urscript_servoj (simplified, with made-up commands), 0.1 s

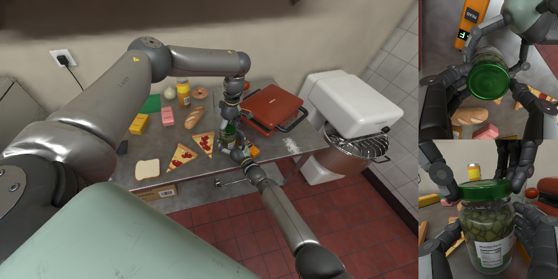R joints 30 -8 -47 41 -12 23 102, 638 233 860, 56 83 -3, 83 -56 -1, 76, tips 0 -48 145, 23 46 147, 0 46 146, -23 46 146. L joints 92 26 -112 64 -72 10 126, 642 238 922, -1 0 -100, -100 7 1, 65, tips 0 41 145, 23 -33 146, 0 -41 147, -23 -33 147. Torso joints 802. Camera 122 40 1523, 54 31 -78, 50 -87 0
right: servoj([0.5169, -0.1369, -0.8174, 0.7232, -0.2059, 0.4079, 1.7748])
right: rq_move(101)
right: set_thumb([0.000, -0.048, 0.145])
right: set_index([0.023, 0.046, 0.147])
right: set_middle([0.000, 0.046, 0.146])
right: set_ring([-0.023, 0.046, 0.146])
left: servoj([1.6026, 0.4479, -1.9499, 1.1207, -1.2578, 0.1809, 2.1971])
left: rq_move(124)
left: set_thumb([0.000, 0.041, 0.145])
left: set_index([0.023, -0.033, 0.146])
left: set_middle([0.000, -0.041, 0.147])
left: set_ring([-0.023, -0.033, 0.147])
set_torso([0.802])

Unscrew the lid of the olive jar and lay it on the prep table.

right: servoj([0.5172, -0.1376, -0.8182, 0.7217, -0.2047, 0.4090, 1.7732])
right: rq_move(130)
right: set_thumb([0.000, -0.012, 0.137])
right: set_index([0.023, 0.025, 0.145])
right: set_middle([0.000, 0.026, 0.144])
right: set_ring([-0.023, 0.026, 0.144])
left: servoj([1.5804, 0.4531, -1.9002, 1.1062, -1.2865, 0.1499, 2.5337])
left: rq_move(154)
left: set_thumb([0.000, 0.007, 0.135])
left: set_index([0.023, -0.013, 0.141])
left: set_middle([0.000, -0.021, 0.144])
left: set_ring([-0.023, -0.014, 0.142])
